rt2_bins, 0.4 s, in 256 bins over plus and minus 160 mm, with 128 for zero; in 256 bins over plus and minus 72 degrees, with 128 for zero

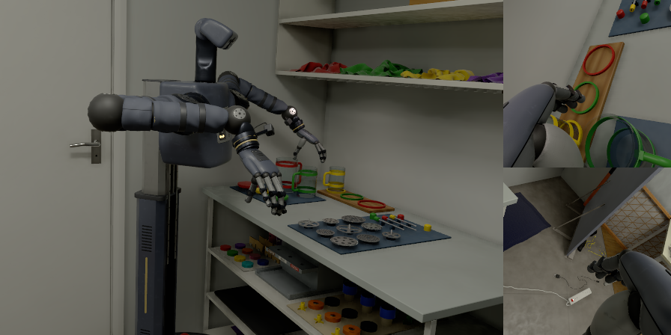R 398 -441 240, 0 0 -100, 87 -50 0, 96, tips 15 -12 123, 21 106 124, 4 106 125, -13 107 122, -28 104 102. L 297 641 179, 0 0 -100, -100 -1 0, 96, tips 15 16 121, 21 -110 122, 4 -110 123, -13 -111 120, -28 -109 99. Base. Camera 725 -1649 565, -28 94 -19, 95 30 5

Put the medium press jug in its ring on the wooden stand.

0 128 128 128 128 128 128 0 128 128 128 128 128 128 128 128 128 128 128 128 128 128 128 128 126 122 128 128 127 0 128 128 128 128 128 128 128 128 128 128 128 128 128 128 128 128 128 128
